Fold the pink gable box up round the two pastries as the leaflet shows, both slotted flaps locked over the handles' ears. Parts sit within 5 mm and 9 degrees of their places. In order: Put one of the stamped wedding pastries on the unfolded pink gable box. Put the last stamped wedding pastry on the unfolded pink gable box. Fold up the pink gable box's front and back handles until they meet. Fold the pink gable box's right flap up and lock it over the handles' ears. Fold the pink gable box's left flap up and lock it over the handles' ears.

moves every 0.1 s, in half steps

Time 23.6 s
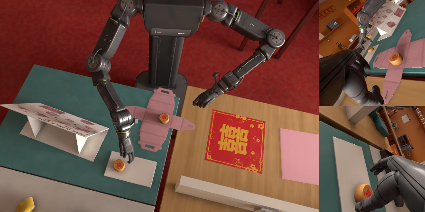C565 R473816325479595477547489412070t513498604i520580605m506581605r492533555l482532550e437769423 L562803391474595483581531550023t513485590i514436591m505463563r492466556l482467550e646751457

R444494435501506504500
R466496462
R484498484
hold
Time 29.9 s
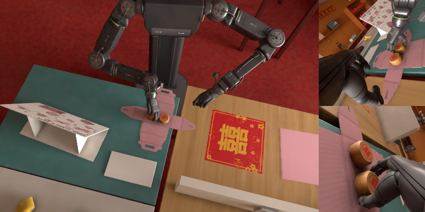C565 R503832387477595478545490411051t512507605i520572605m505572605r492535547l482535543e432788445 L562803391474595483581531550023t513485590i514436591m505463563r492466556l482467550e646751457

Rt500492500i500507500m500508500r499501504l500499504
Rm500504500r500499505l500499503
Rt501499500r500499503
Rr500500502l500500502
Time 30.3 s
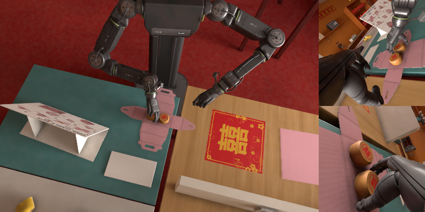C565 R503832387477595478545490411066t513500605i520579605m505579605r492534553l482533547e432788445 L562803391474595483581531550023t513485590i514436591m505463563r492466556l482467550e646751457

Rr500500502l500500502
R498498500l500500502
Rr500500502
Rl500500501
Rr500500501l501500501
hold
R500496502
R500482502
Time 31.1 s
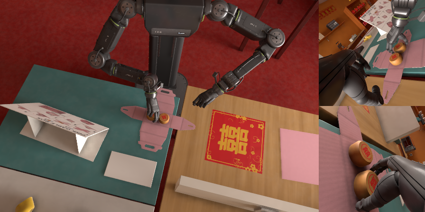C565 R503831386477595478545490411066t513500605i520579605m505579605r492534555l482533550e432788445 L562803391474595483581531550023t513485590i514436591m505463563r492466556l482467550e646751457

R498464500
R494442485
R491430467
R488440457
